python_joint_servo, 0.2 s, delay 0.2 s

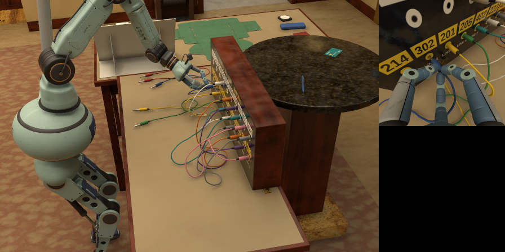R joints -17 33 120 -116 51 -77, 556 0 105, 70 -50 -51, -71 -50 -50, 6, tips 0 -16 147, 8 2 145, -9 1 145. Torso joints 278. Base. Camera 234 -1628 1085, 12 80 -58, 98 -18 -4
arm.servo_j([-0.298, 0.574, 2.094, -2.017, 0.892, -1.338])
arm.gripper.move(0.006)
arm.move_thumb(0.000, -0.016, 0.147)
arm.move_index(0.008, 0.002, 0.145)
arm.move_middle(-0.009, 0.001, 0.145)
torso.move(0.278)
base.move(0.000, 0.000, 0.000)

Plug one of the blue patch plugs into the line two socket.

arm.servo_j([-0.284, 0.601, 2.009, -1.989, 0.860, -1.402])
arm.gripper.move(0.000)
arm.move_thumb(0.000, -0.015, 0.146)
arm.move_index(-0.006, -0.002, 0.136)
arm.move_middle(0.006, -0.002, 0.137)
